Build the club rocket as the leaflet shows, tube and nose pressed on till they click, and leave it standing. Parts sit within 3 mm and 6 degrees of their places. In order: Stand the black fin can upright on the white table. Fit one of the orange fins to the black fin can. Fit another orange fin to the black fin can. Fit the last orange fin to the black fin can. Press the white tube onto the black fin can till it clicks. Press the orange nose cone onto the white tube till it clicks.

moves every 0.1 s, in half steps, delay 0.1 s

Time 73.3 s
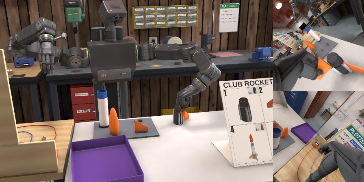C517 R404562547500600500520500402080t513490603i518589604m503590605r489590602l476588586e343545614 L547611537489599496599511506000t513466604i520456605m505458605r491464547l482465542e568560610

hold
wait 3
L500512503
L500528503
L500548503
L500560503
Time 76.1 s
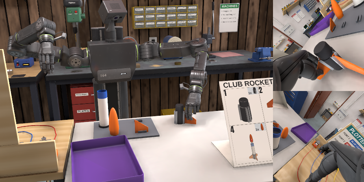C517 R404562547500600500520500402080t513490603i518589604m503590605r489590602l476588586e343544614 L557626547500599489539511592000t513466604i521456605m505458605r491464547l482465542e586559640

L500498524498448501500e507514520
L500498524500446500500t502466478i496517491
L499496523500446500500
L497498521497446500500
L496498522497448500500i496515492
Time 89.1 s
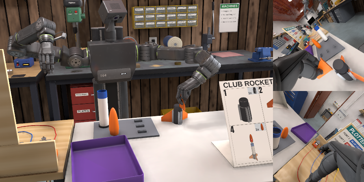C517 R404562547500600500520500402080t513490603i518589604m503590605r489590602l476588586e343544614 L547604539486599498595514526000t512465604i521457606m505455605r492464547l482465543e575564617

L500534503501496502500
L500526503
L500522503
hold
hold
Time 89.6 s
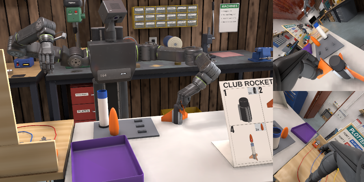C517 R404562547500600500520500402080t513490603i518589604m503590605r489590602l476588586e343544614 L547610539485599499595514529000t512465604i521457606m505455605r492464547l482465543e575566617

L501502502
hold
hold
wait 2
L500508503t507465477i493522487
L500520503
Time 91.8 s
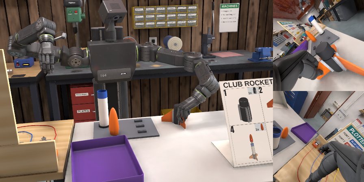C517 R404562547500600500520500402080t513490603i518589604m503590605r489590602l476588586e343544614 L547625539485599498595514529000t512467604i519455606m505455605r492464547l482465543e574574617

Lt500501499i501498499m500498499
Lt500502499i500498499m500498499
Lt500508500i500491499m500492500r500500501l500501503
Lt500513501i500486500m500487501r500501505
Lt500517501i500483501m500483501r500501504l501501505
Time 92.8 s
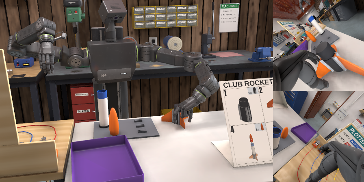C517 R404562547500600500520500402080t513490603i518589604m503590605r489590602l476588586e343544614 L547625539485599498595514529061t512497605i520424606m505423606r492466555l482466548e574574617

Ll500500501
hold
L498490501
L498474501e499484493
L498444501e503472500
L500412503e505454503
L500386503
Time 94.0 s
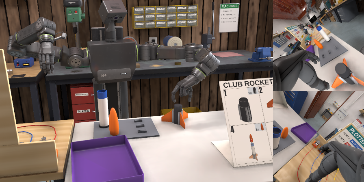C517 R404562547500600500520500402080t513490603i518589604m503590605r489590602l476588586e343544614 L545598539486599498594514531063t512499605i520423606m505422606r492466555l482466549e575561618

L394422510503466497500
L377448512505460496500
L369470514503456497500
L363486514503456497500e482450495
L360494514503454497500e468438485
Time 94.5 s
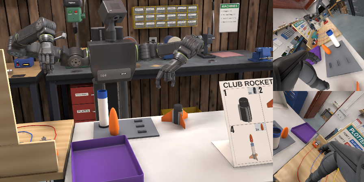C517 R404562547500600500520500402080t513490603i518589604m503590605r489590602l476588586e343544614 L525583540490599498585510552063t512499605i520423606m505422606r492466555l482466549e575551621

L360498514502454496500e453430474
L359500515502454496500e437422468
L359500515502454496500e419416462
L360500514505454496500e401410460
L360500514505454496500e384412459
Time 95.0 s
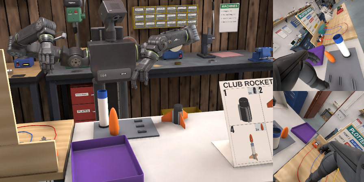C517 R404562547500600500520500402080t513490603i518589604m503590605r489590602l476588586e343544614 L497582543495600497564505576063t512499605i520423606m505422606r492466556l482466549e566536616

L363500514503454495500e369418461
L365500513502454496500e359430464
L375500512502458496500e362446470
L389500513502462496500e373462476
L413500510500470497500e396476485
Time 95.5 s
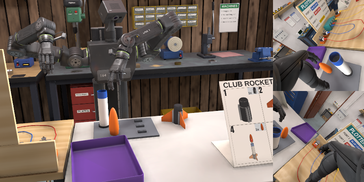C517 R404562547500600500520500402080t513490603i518589604m503590605r489590602l476588586e343544614 L470582545499600499538501593063t512499605i520423606m505422606r492466556l482466549e540521609

L439498509502478499500e424486490
L463498506500486500500
hold
hold
hold
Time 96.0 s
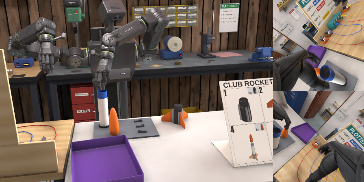C517 R404562547500600500520500402080t513490603i518589604m503590605r489590602l476588586e343544614 L457583546501600500523500597063t512499605i520423606m505422606r492466555l482466549e525517607

L500498503
hold
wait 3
L503510503
L503522503
L503538503
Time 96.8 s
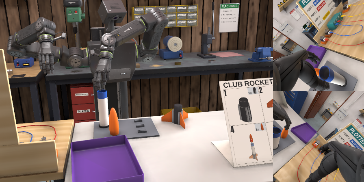C517 R404562547500600500520500402080t513490603i518589604m503590605r489590602l476588586e343544614 L457583546501600500523500597063t512499605i520423606m505422606r492466555l482466549e525517607

L503548503e501524480
L503544503e507530478
L503534503e510528481
hold
hold
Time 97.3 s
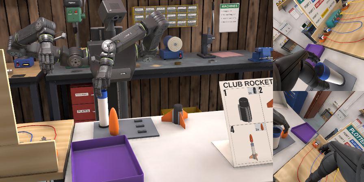C517 R404562547500600500520500402080t513490603i518589604m503590605r489590602l476588586e343544614 L457591546501600500523500597063t512499605i520423606m505422606r492466555l482466549e526521603

hold
L501500502
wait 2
Lt500495500i500504500m500505500l501501501
Lt500489500i500510500m500511500
Lt500489500i500510500m500512500
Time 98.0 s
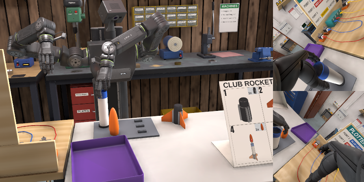C517 R404562547500600500520500402080t513490603i518589604m503590605r489590602l476588586e343544614 L457592546501600500523500597062t512498605i520424606m505423606r492466556l482467550e526522603

Lt500489500i500510500m500512500
Lt500490500i500511500m500506500
Lt500499500i500506500m500501500
Lt501497499i499503499m500504498
Lt502484497i499508498m500510497r500500498l500500498
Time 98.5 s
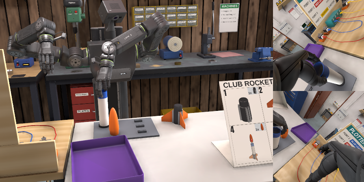C517 R404562547500600500520500402080t513490603i518589604m503590605r489590602l476588586e343544614 L457592546501600500523500597038t512487605i521437606m505436606r492466556l482467550e526522603

Lt503472493i498512497m500514496
Lt503469491i498514497m500514496r500500497
L503488503t502469490i498516496m499516495l501500498
L503470503t502470491r500500498
L517448504r500500498l501500498
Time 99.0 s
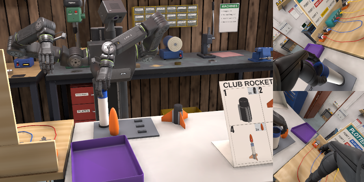C517 R404562547500600500520500402080t513490603i518589604m503590605r489590602l476588586e343544614 L457592546501600500523500597034t513485604i520438605m505437605r492466553l482467548e526522603

L544428504r500500498l500500498
L579426505
L610438504r500500498l500500498e593488546
L632454504e605496549
L643464505e609506554
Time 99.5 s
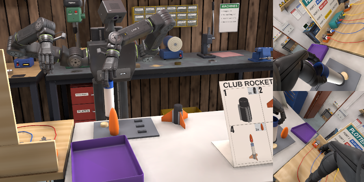C517 R404562547500600500520500402080t513490603i518589604m503590605r489590602l476588586e343544614 L467580546500600500523500597034t513485605i520439605m504438605r492466550l483467545e536519608

L646468505t501470490r499499498l500499499e608514556
L647472506e604522560
L647472506e597528561
L647472506e590532562
L646470505e581534562
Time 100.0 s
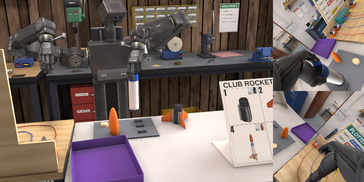C517 R404562547500600500520500402080t513490603i518589604m503590605r489590602l476588586e343544614 L495573546500600500523500597034t512485604i520439605m504438605r491465548l482466544e557521620

L646472505e574536560
L636474506e563536554
L623476506e551532546
L599480506e536524535
L571486504
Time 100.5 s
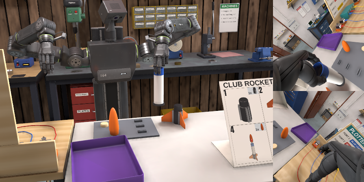C517 R404562547500600500520500402080t513490603i518589604m503590605r489590602l476588586e343544614 L523568547500600500523500597034t512485604i520439605m504438605r491465548l482466544e572528632

L544490504
L523494501
hold
hold
hold
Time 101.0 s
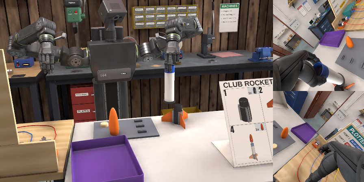C517 R404562547500600500520500402080t513490603i518589604m503590605r489590602l476588586e343544614 L533566547500600500523500597034t512485604i520439605m504438605r491465548l482466544e575531635

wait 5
L512500508
L525504513
L541506520
L551510522499500498500
L550514520
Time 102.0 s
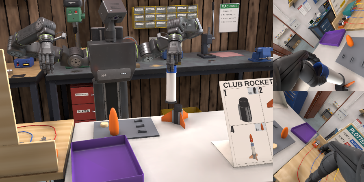C517 R404562547500600500520500402080t513490603i518589604m503590605r489590602l476588586e343544614 L536567549500600500523500597034t512485604i520439605m504438605r491465548l482466544e577532637

L540518518
L523520511
L512520508
L504520505
L503516503
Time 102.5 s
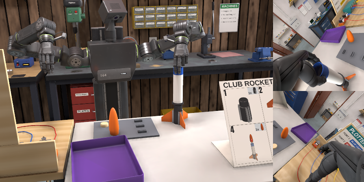C517 R404562547500600500520500402080t513490603i518589604m503590605r489590602l476588586e343544614 L543570551501600500523500597034t512485604i520439605m504438605r491465548l482466544e581536641

L500510503
hold
L498502501
hold
hold
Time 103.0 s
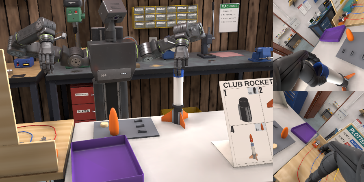C517 R404562547500600500520500402080t513490603i518589604m503590605r489590602l476588586e343544614 L543573551501600500523500597034t512485604i520439605m504438605r491465548l482466544e581537641

hold
L500498503
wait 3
L500506503
L500516503e500500500
L500524503e501502502
L501526502
L501524502
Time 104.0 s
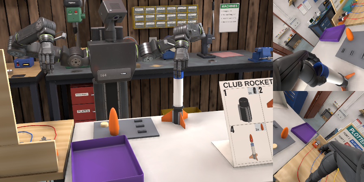C517 R404562547500600500520500402080t513490603i518589604m503590605r489590602l476588586e343544614 L543575551501600500523500597034t512485604i520439605m504438605r491465548l482466544e581538641

L500520503
L500516503
L500512503
L500512503
L501508502
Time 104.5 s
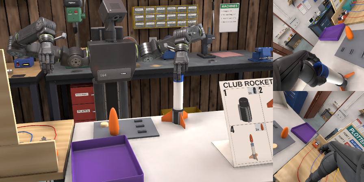C517 R404562547500600500520500402080t513490603i518589604m503590605r489590602l476588586e343544614 L543578551501600499523500597034t512485604i520439605m504438605r491465548l482466544e582539641

L501502502
L501494502
L501486502
L501480502
hold
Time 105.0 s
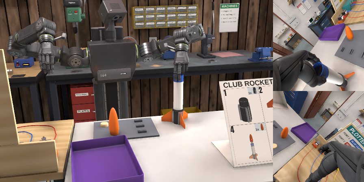C517 R404562547500600500520500402080t513490603i518589604m503590605r489590602l476588586e343544614 L543578551501600500523500597034t512485604i520439605m504438605r491465548l482466543e582539641

hold
L498494504
L500496503
hold
hold
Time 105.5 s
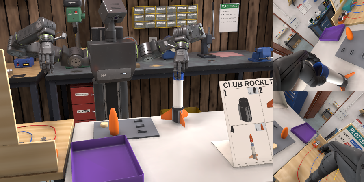C517 R404562547500600500520500402080t513490603i518589604m503590605r489590602l476588586e343544614 L543576551501600500523500597034t512485604i520439605m504438605r491465548l482466544e582538641

hold
hold
hold
hold
hold
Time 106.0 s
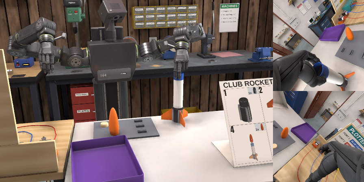C517 R404562547500600500520500402080t513490603i518589604m503590605r489590602l476588586e343544614 L543576551501600500523500597034t512485604i520439605m504438605r491465548l482466543e582538641

hold
hold
hold
L497502503
L497506503
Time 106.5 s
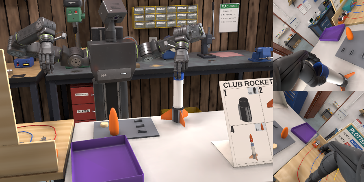C517 R404562547500600500520500402080t513490603i518589604m503590605r489590602l476588586e343544614 L543576551501600500523500597034t512485604i520439605m504438605r491465548l482466544e582538641

L498510501
L500510503
hold
hold
L500500503
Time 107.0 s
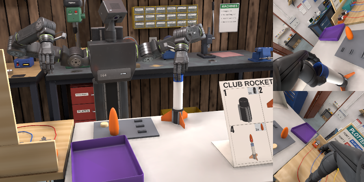C517 R404562547500600500520500402080t513490603i518589604m503590605r489590602l476588586e343544614 L543578551501600500523500597034t511485604i520439605m504438605r491465548l482466544e582539641

hold
hold
hold
Lt501477494i499512497m501512496r500499499l500499500
Lt500492499i500504499m501504499r500499500
Lt500501500i500499500m500499500r500501500l500501500
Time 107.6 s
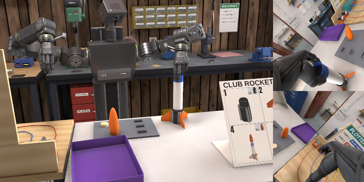C517 R404562547500600500520500402080t513490603i518589604m503590605r489590602l476588586e343544614 L543578551501600500523500597034t511485604i520439605m504438605r491465547l482466543e582539641

Lt500501500i499498500m499499500r500501500l500501500
Lt500501500i499498500m499498500
Lt500501500i500498500m500498500
Lt501505500i500495500m500495500r500500501l501500501
Lt501509500i500490500m501490500r500500503l501501502
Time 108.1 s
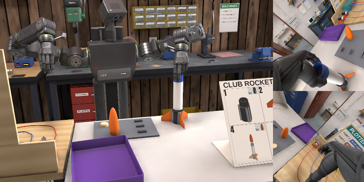C517 R404562547500600500520500402080t513490603i518589604m503590605r489590602l476588586e343544614 L543578551501600500523500597041t511489604i520436605m504434606r491466548l482466543e582539641

Lt501509500i500490500m501491500r500500506l501501504
Lt501505500
hold
Lr500500502l500500501
Lr500500502l500500502
hold
L500496503
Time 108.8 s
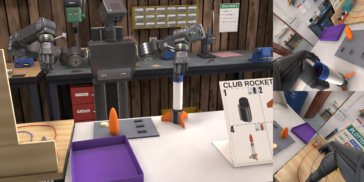C517 R404562547500600500520500402080t513490603i518589604m503590605r489590602l476588586e343544614 L543578551501600500523500597060t513498604i520425605m505424606r492466555l482468549e582539641

L500482503l500500501
L496464501
L479446494e481470487
L454440484e471458473
L424466474e459458453
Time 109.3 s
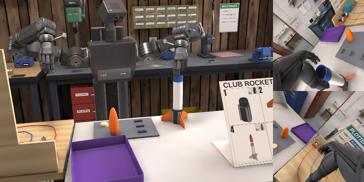C517 R404562547500600500520500402080t513490603i518589604m503590605r489590602l476588586e343544614 L542572551501600500523500597060t513498604i520425605m505424606r492466555l482468550e581537641

L399504464e452464436
L384534459e445472426
L378548455e439478418
L377550457e432482416
L377552457e426488416
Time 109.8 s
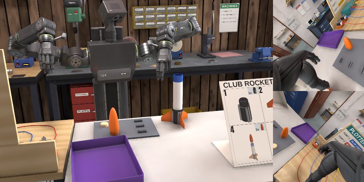C517 R404562547500600500520500402080t513490603i518589604m503590605r489590602l476588586e343544614 L521575543502600500523499597060t513498604i520425605m505424606r492466555l482468550e571530629

L375552458e419494414
L375554458e413500417
L377554457e406506418
L375554455e402512421
L377552457500500503500e399520424
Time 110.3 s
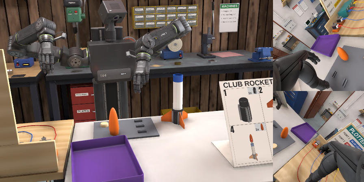C517 R404562547500600500520500402080t513490603i518589604m503590605r489590602l476588586e343544614 L496585534502600500523499597060t513498604i520425605m505424606r492466555l482468550e555528612

L378552458e397526431
L392546462
L407540467
L431528476
L453520486
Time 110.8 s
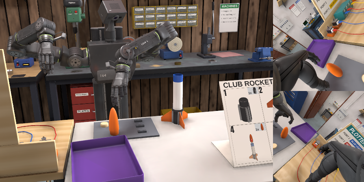C517 R404562547500600500520500402080t513490603i518589604m503590605r489590602l476588586e343544614 L474595525501600501523499597060t513498604i520425605m505424606r492466555l482468550e535532599

L475510493
hold
hold
hold
hold
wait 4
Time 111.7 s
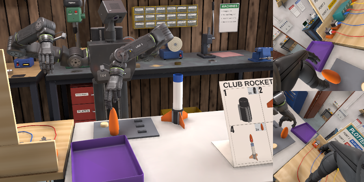C517 R404562547500600500520500402080t513490603i518589604m503590605r489590602l476588586e343544614 L469597524500600500523499597060t513498604i520425605m505424606r492466555l482468550e530535596

L503498503
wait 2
L504512502
L504526502
L504544502
L504558505498500501500e507538486
L504566505e508544485
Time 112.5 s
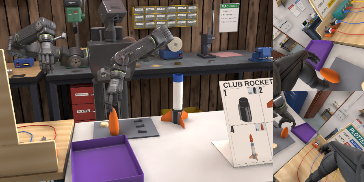C517 R404562547500600500520500402080t513490603i518589604m503590605r489590602l476588586e343544614 L470601523501600500523500597060t513498604i520425605m505424606r492466555l482468550e530537595

L504564505e510550484
L504552502e509548486
L503538503e511540491
hold
hold
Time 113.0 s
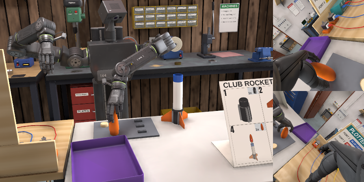C517 R404562547500600500520500402080t513490603i518589604m503590605r489590602l476588586e343544614 L470612524500600500523500597060t513498604i520425605m505424606r492466555l482468550e532545593

L501502502
hold
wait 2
Lt500494500i500505500m500505500
Lt500488500i500511500m500511500
Lt500488500i500512500m500512500
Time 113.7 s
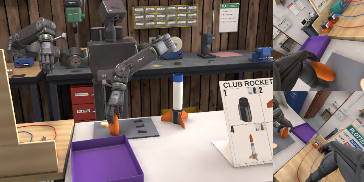C517 R404562547500600500520500402080t513490603i518589604m503590605r489590602l476588586e343544614 L470613524500600500523500597058t513496604i520426605m505425606r492466555l482468550e532547592

Lt500489500i500512500m500512500
Lt500490500i500511500m500511500
Lt500491500i500506500m500506500
Lt500497499m500503499
Lt501484495i499509497m500508496r500500498l500499498
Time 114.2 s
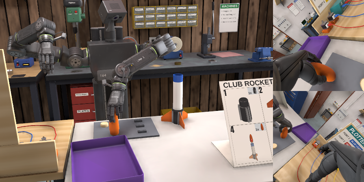C517 R404562547500600500520500402080t513490603i518589604m503590605r489590602l476588586e343544614 L470613524500600500523500597030t513483605i520441606m505441606r492466555l482468550e532547592

Lt503472490i498514495m500513494l501500498
Lt503468489i498516495m500514494r500500497l501500498
Lt504468488i498517495m499516494l501499498
Lr500500498l501500498
Lr500500498l500500498
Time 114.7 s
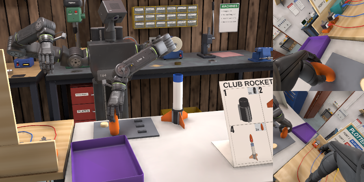C517 R404562547500600500520500402080t513490603i518589604m503590605r489590602l476588586e343544614 L470613524500600500523500597027t513482604i521442605m505442605r492466552l483467547e532547592

Lr500500498l500500498
L503488503
L501472504i497518494r500500498l500499498
L500442503
L500408503t503470489i497517494r500499498
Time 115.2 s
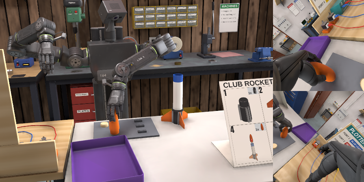C517 R404562547500600500520500402080t513490603i518589604m503590605r489590602l476588586e343544614 L470612524500600500523500597026t513481604i521442605m504442606r492466550l482467544e533546593

L501382502
L503364503t503471490i497517495m500515494l500499499e499446520
L507358505e499444523
L511358506i497516495m501514494r500499499e497444524
L521360511t503472490e504448526
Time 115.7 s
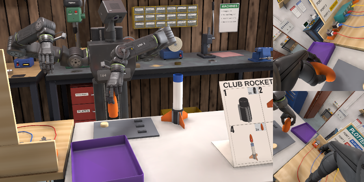C517 R404562547500600500520500402080t513490603i518589604m503590605r489590602l476588586e343544614 L470590524500600500523500597026t513481604i521442605m504443605r492465548l482465543e533537596

L533364516t503473491e512452529
L552370523e528456534
L570380529m499513495e543464540
L588398537e558470545
L605416543e571478550
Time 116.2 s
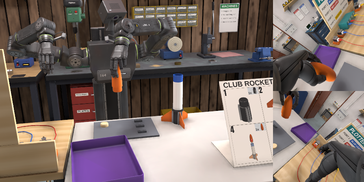C517 R404562547500600500520500402080t513490603i518589604m503590605r489590602l476588586e343544614 L478563526500600500523500597027t513482604i521442605m505443605r492464547l482465543e537527603

L616438547e583488555
L627456551e590498560
L631472552e592508563
L634486552e592516565
L635494554
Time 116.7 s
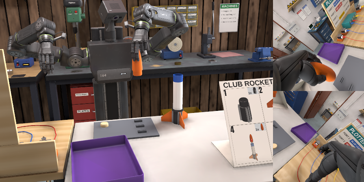C517 R404562547500600500520500402080t513490603i518589604m503590605r489590602l476588586e343544614 L500550535500600499523501597027t513482604i520442605m504443605r492464547l482465543e554524614

L635498554502500499500
L635500554e573520577
L633500554e564518579
L624500550e556520573
L610500547e546524561
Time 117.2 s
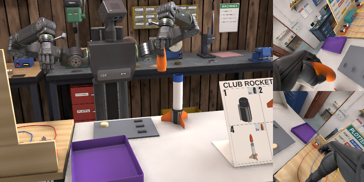C517 R404562547500600500520500402080t513490603i518589604m503590605r489590602l476588586e343544614 L527549545500600499523501597027t513482604i520442605m504443605r492464547l482465543e571529629

L587506535e533516546
L555512523e519508534
L528514513e509502519
L511510506
hold
